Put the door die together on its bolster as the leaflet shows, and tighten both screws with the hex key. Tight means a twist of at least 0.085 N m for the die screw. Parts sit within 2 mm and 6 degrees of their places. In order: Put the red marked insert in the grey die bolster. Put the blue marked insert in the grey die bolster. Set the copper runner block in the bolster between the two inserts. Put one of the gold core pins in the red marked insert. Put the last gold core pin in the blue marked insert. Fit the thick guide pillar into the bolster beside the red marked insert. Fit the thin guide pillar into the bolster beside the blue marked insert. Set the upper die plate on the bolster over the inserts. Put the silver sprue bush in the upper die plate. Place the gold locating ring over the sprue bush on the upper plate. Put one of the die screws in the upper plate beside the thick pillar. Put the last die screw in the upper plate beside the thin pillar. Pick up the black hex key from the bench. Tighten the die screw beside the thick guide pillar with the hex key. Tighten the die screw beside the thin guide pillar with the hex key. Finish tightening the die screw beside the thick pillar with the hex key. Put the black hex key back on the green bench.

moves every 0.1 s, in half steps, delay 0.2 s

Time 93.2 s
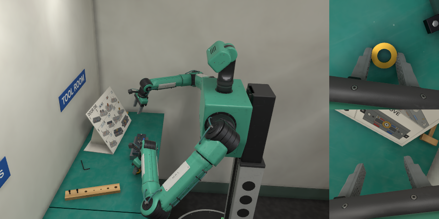C528 R456734691468593519456468584065e559685719 L466768570469592523560500580040e496729466

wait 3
L502490498
L502478498
L501460504
L500444514500502500500
L501434540500506500500
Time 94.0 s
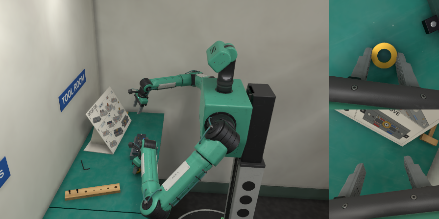C528 R456734691468593519456468584065e559685719 L466766570469592523560500580040e495729466

L503434566500510500500
L501444585500514500500
L501454595500516500500
L501462599500516500500
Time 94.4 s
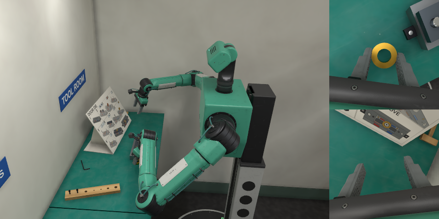C528 R456734691468593519456468584065e559685719 L466754578470592524563500578040e489726475

L503468598500514500500
L503470598502514502500
L502474601502516502500
L501486599502516500500
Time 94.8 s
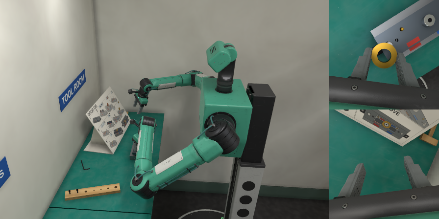C528 R456734691468593519456468584065e559685719 L466746598474593527571500570040e482722495

L502502589500514500500
L504522556502508502500
L503534524502504502500
L502526502
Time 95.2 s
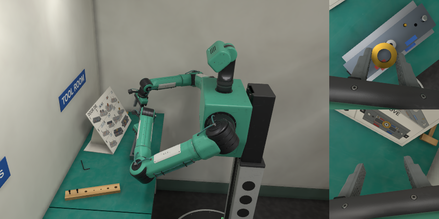C528 R456734691468593519456468584065e559685719 L466744619477593529578500562040e481717513

hold
L502500498
L502498500
hold
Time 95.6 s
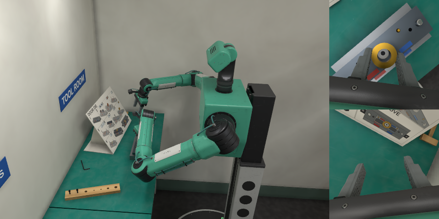C528 R456734691468593519456468584065e559685719 L466749622477592531579500561040e482718515

L500500498
L498506498
L498508498
L500508498
